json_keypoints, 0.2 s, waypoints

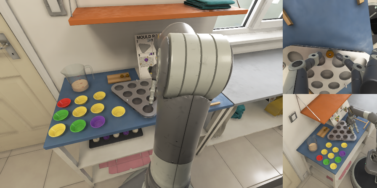R 443 -266 811, -1 1 -100, -73 68 2, 42, tips 0 -36 177, 30 125 157, 0 29 178, -30 122 160. Base. Head -31 42. Camera 12 113 1299, 63 -38 -67, -52 -86 0
{"arm": {"points": [444.2, -267.8, 930.9, 465.4, -287.2, 810.4, 420.0, -245.4, 811.5], "thumb": [0.0, -36.3, 176.9], "index": [30.3, 124.8, 156.9], "middle": [0.0, 28.7, 177.9], "ring": [-30.3, 121.6, 159.8]}, "base": [0.0, 0.0, 0.000], "head": [-0.542, 0.737]}

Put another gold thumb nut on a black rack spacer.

{"arm": {"points": [462.5, -258.8, 941.8, 482.1, -275.0, 821.3, 439.7, -239.8, 822.3], "thumb": [0.0, -30.5, 175.8], "index": [30.3, 124.8, 157.1], "middle": [0.0, 28.7, 177.7], "ring": [-30.3, 124.6, 156.8]}, "base": [-0.2, 0.0, 0.000], "head": [-0.540, 0.737]}
